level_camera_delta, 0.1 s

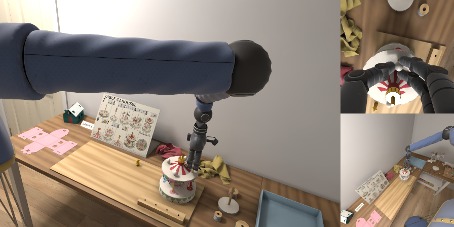R 179 688 862, 0 100 -1, -28 -1 -96, 4, tips 0 -15 177, 15 13 178, -15 11 178. Base. Camera 1645, 4 45 89, 100 -10 0

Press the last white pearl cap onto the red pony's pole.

R501512500500500500496t500505498i500493497m500498499 B500500500
